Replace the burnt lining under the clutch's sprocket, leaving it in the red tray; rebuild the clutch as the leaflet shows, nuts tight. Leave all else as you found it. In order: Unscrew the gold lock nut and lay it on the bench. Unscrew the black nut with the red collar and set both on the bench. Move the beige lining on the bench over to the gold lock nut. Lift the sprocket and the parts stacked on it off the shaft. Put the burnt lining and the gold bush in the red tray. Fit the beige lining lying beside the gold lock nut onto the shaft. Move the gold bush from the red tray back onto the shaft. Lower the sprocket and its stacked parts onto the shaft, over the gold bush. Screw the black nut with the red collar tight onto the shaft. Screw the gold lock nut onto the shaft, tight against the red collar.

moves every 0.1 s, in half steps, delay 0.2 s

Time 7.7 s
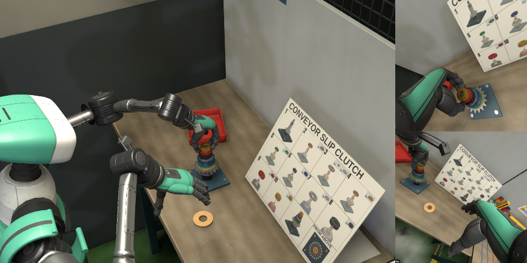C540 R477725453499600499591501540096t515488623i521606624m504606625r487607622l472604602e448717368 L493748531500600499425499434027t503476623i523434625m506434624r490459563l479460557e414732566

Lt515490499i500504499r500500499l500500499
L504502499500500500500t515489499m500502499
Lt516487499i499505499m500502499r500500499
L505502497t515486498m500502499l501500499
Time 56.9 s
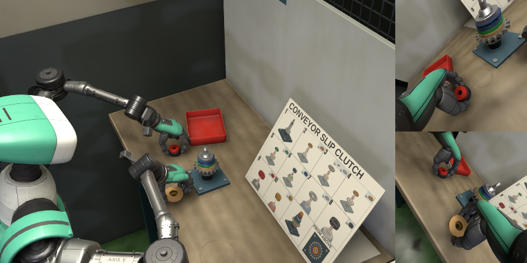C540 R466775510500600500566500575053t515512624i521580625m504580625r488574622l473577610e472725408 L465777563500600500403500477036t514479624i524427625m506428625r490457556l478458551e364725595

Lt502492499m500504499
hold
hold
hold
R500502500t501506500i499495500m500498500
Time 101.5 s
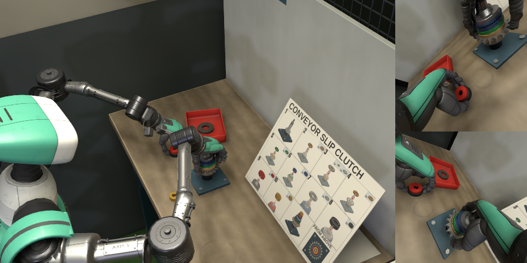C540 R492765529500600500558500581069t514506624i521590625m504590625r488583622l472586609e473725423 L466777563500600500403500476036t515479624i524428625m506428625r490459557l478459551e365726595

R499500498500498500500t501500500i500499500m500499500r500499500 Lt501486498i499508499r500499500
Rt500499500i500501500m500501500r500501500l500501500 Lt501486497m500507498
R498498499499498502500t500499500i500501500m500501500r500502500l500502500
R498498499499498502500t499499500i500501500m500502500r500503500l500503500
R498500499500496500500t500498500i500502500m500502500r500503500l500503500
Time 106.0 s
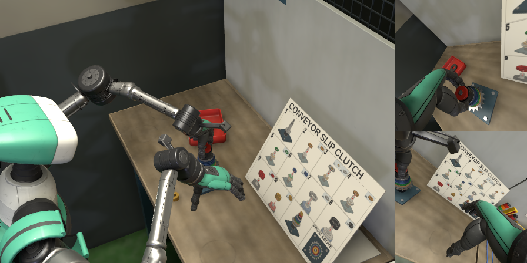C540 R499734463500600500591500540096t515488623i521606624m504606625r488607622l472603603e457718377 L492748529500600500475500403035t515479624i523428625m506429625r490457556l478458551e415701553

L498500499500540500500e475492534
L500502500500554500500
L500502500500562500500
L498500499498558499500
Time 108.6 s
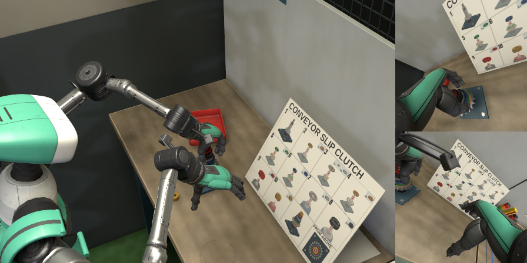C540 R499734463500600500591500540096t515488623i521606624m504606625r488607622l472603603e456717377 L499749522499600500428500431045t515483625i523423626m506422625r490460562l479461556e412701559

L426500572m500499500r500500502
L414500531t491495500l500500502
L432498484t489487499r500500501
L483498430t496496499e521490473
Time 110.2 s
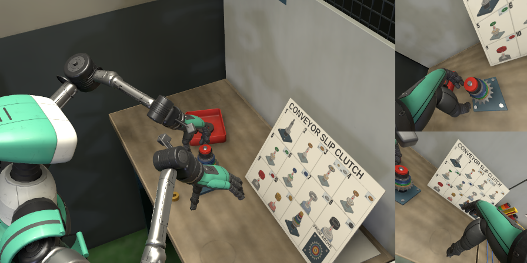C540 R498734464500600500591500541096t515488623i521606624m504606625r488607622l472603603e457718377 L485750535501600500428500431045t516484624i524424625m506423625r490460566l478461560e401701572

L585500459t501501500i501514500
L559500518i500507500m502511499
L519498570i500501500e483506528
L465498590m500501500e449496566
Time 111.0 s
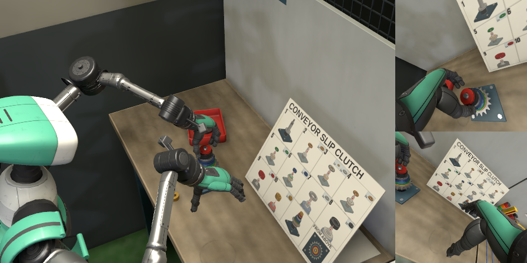C540 R499734463500600500592500540096t515488623i521606624m504606625r488607622l472603603e456718376 L493749534500600500427500431056t525495625i524424626m506424625r490460566l478461560e405702568

L534500408t498499500e553490434
L576500427
L585500459i501514500
L560500516i501508500m501511499
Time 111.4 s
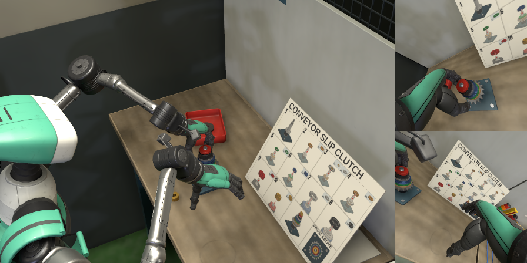C540 R498734464500600500591500541096t515488623i521606624m504606625r488607622l472603603e457718377 L488749528500600501429501430051t514482625i522411626m506421626r490460566l478461560e405700567

L519498570i500501500m500503500
L465500590e453500565
L430500575m500499500e434492576
L438500553t491495500
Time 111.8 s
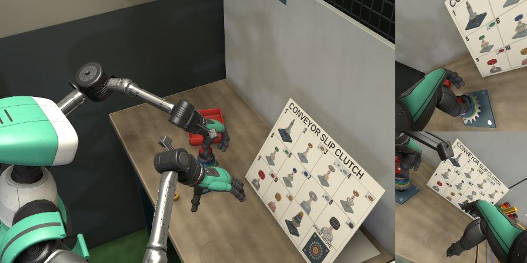C540 R499734462500600500591500540096t515488623i521606624m504606625r488607622l472603603e457718376 L500749528499600501428500431043t515483625i524425626m506424625r490460566l478461560e411703561

L472500531t489486500
Lt496495499
Lt497499500
hold
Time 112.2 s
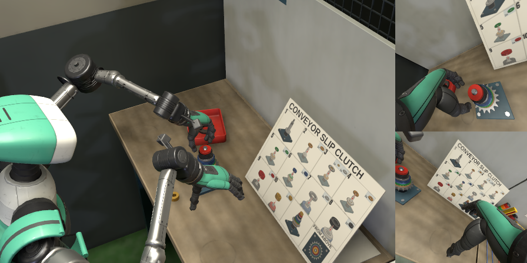C540 R498734464500600500591500541096t515488623i521606624m504606625r488607622l472603603e456718377 L489749539500600500428500431045t516483625i523423626m506423625r490460566l478461560e401702572

Lt500501500
L495498496
L475500478
L460500453
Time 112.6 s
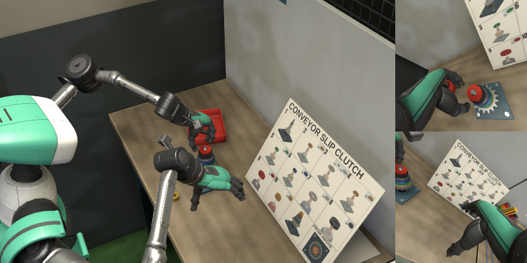C540 R499734463500600500591500540096t515488623i521606624m504606625r488607622l472603603e457718377 L490749538500600500428500431045t514483625i523423626m506423625r490460566l478461560e402702572

L487498425
L531498411e552492436
L574500428e563500423
L587502459i502514499e552512436
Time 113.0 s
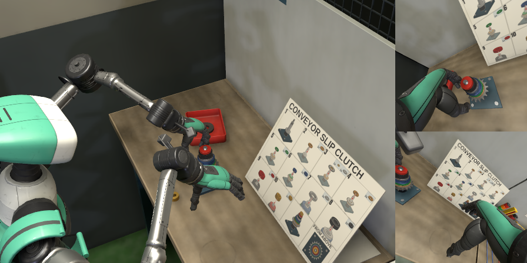C540 R498734464500600500591500541096t515488623i521606624m504606625r488607622l472603603e457718377 L485749531500600501428501431047t514483624i522420626m506423625r490460566l478461560e402701570

L560502516i501509499m501511498e520516483
L519498570i500502500m500504499e485508529
L464498592i500499500m500501500e453500565
L428500575e431492578
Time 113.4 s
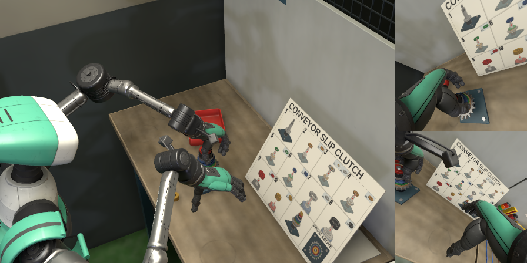C540 R499734462500600500592500540096t515488623i521606624m504606625r488607622l472603603e456718376 L500749525499600501428500431044t515483624i524425625m506423625r490460566l478461560e412702559

L416500531t491494500m500499500e443494560
L435500481t489486499e470490524
L484500428t497496499e521488471
L533500410t499499500
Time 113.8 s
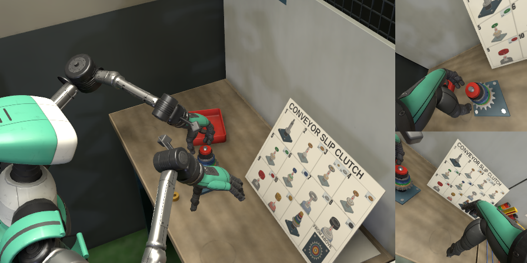C540 R498734464500600500591500541096t515488623i521606624m504606625r488607622l472603603e457718376 L487749536501600500428500431046t517485625i524424625m506423625r490460566l478461560e402701571

L574498428
L585500459i501513500
L560500516i500507500m502511499
L519498568i500501500m500503500e486506525
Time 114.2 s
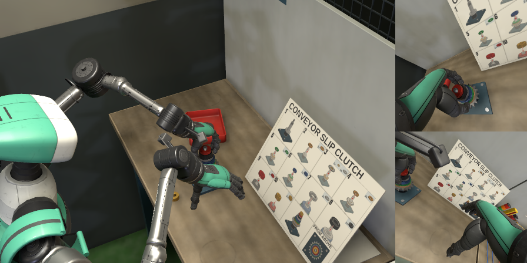C540 R499734464500600500591500541096t515488623i521606624m504606625r488607622l472603603e457718377 L494750524499600500428500430048t515483624i523421625m506418626r490460566l478461560e409701563

L465500590e448498568
L426500574m500499500e433494578
L416500531t491495500e440492561
L432500482t489486499e473488521
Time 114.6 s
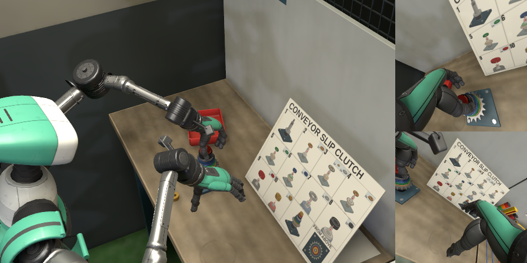C540 R499734463500600500592500540096t515488623i521606624m504606625r488607622l472603603e456718376 L496749533500600500427500431054t529493624i523424625m506424625r490460566l478461560e409702564

L483500430t496496499e521488471
L533498410t498499500e552492436
L574500426
L586502457i501513500
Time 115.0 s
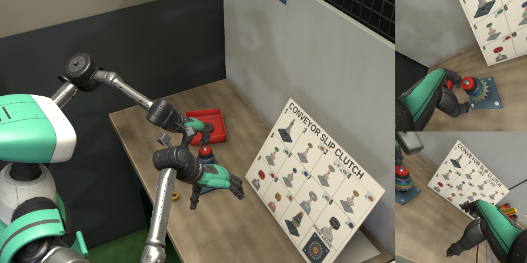C540 R498733464500600500591500541096t515488623i521606624m504606625r488607622l472603603e456718377 L485749531500600500428501431044t515482624i522422625m507423625r490460566l478461560e402700570

L560500516i501508500m501511499
L519498570i501501500m500503500
L465498590e452496565
L426500572m500499500
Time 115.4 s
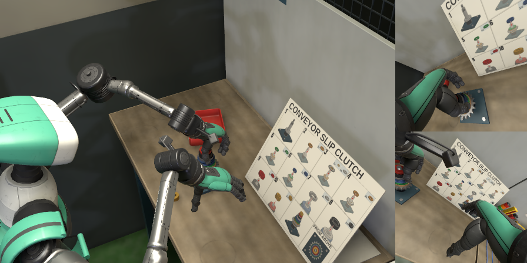C540 R499734462500600500591500540096t515488623i521606624m504606625r488607622l472603603e457718377 L500749526499600501428500431044t515483624i523425625m506424625r490460566l478461560e413702559

L416500531t491494500
L432500482t489486499
L483500430t496496499
L533500410t498499500e552492436
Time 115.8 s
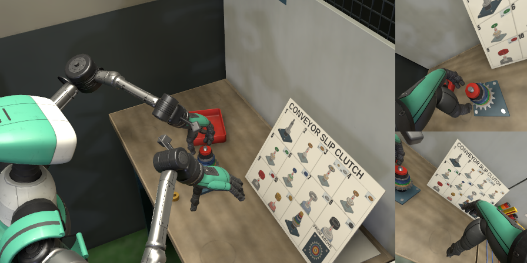C540 R498734463500600500591500540096t515488623i521606624m504606625r488607622l472603603e456718376 L487749536500600500428500431046t517485625i524424625m506423625r490460566l478461560e402701571

L574500426t500501500e563500423
L588500457i501512500e555512433
L563500512i500508500m502509499e521514479
L520498566i500501500e485510529
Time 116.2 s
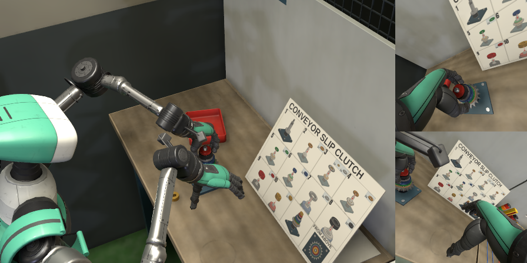C540 R498734465500600500591500541096t515488623i521606624m504606625r488607622l472603603e457718377 L492749526500600500429500430051t515483624i524418625m504415626r490460566l478461560e408700563

L463498589m500501500e453500565
L426498572e431494580
L414500531t491497501e441490560
L429498485t485489501e470488524
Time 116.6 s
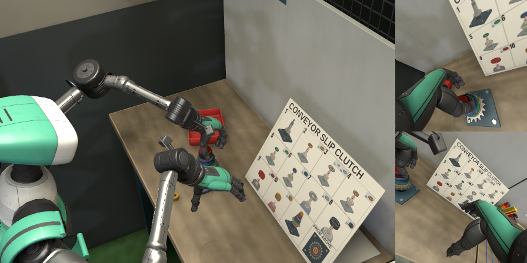C540 R499734463500600500592500540096t515488623i521606624m504606625r488607622l472603603e456718376 L496749533500600499427500431050t534489623i524424625m506424625r490460566l478461560e409702564

L481500432t493495500e518490474
L533500410t496499500e552494438
L576502427e564506425
L587500453i503510500e555510433
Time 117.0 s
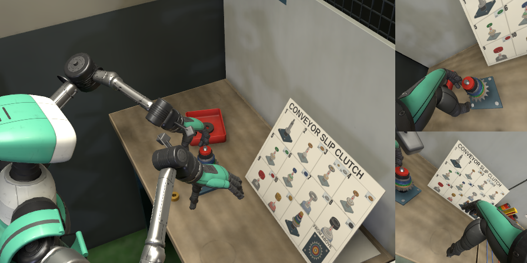C540 R498733464500600500591500541096t515488623i521606624m504606625r488607622l472603603e457718377 L485749530500600501429501430046t515483625i520419625m506424625r490460566l478461560e402700570

L536502498i501509500m502508499
L476500545i501502500
L459500548i501500500
L478500525m500499500
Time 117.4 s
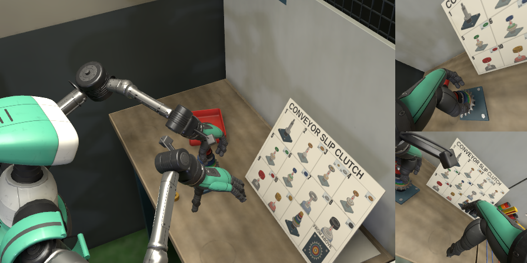C540 R499734462500600500592500540096t515488623i521606624m504606625r488607622l472603603e456718376 L497750524499600501428500431044t515483625i523424625m506423625r490460566l478461560e412701559

hold
hold
hold
hold
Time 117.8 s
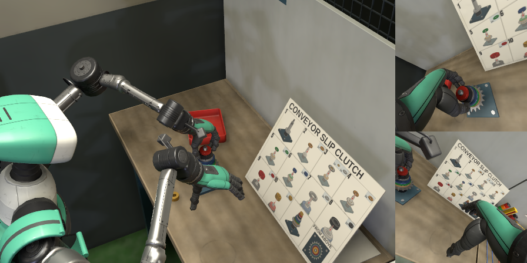C540 R499734464500600500591500540096t515488623i521606624m504606625r488607622l472603603e456718377 L492750530500600500428500431045t515483625i524424625m506423625r490460566l478461560e407701566

hold
L499500504
hold
hold
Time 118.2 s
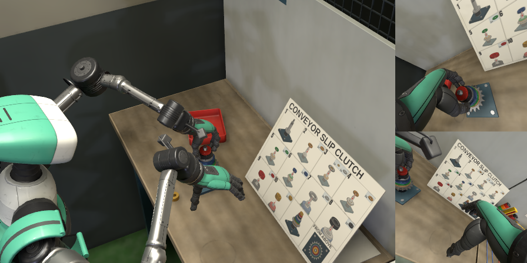C540 R498734463500600500591500540096t515488623i521606624m504606625r488607622l472603603e456718376 L492750529500600500428500431045t515483625i524424625m506423625r490460566l478461560e407701566

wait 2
Lt500494500i500505500m500505500
L500498500500502500500
Li500505500m500505500
L500498500500502500500t501500500i500505500m500505500
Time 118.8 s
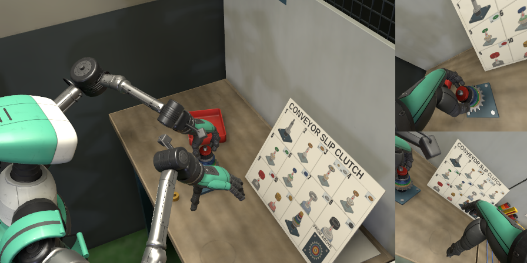C540 R499734463500600500591500540096t515488623i521606624m504606625r488607622l472603603e456718377 L492750530500600500428500431043t515482625i524425625m506424625r490460566l478461560e407702566

L500500500500502500500i500501500m500505500
L500500500500506500500m500502500
L498500499500522500500t501481496i499508498m500506498r500500499l501500499
L498500499498538499500t503466490i498515496m500512495r500500497l501500497
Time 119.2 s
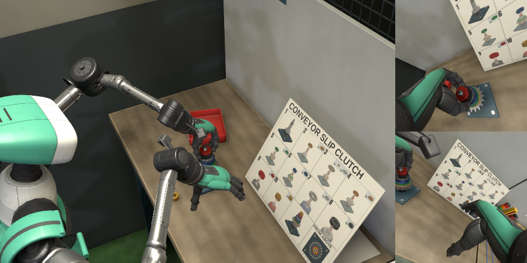C540 R499734463500600500591500540096t515488623i521606624m504606625r488607622l472603603e456718377 L493750530500600500426500432038t515482625i524429626m506430626r490460566l478461560e407702566

L500498500498548499500i498516496m500513495e476508531
L500498500498550499500t501465488i498518495m500515494r500500497l501500497
L501498498500550500500t498462486i498520494m500516494r500500497l501499498
L501498498500548500500t497458483i498522493m500517493l501499498
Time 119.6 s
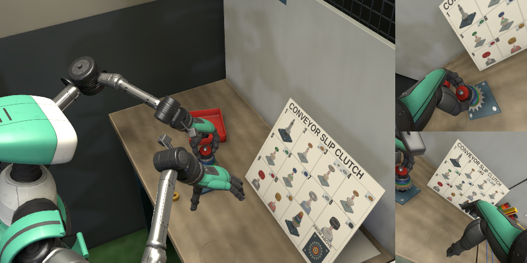C540 R498734464500600500591500541096t515488623i521606624m504606625r488607622l472603603e457718377 L492750530500600500413500450034t519479625i524429625m506431625r490460563l479461557e403703571

L501498498500538500500t496459483r500500497l500500498
L501498498499526498500t495459483l500500498
L500498500500500500500t494459483r500499497l500500498
hold
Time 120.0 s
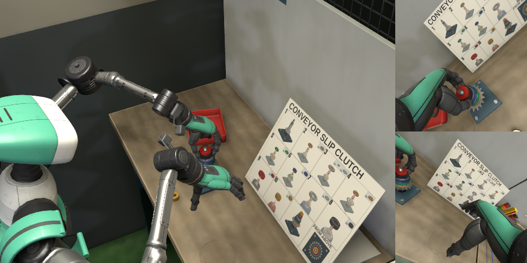C540 R499734464500600500591500541096t515488623i521606624m504606625r488607622l472603603e457718377 L492750530500600501402500479033t522478624i524429625m505432625r490460560l479460554e400706576

L501500498t492459483l500499498
hold
Lr499499499
Lt495460484i497521494m500516493
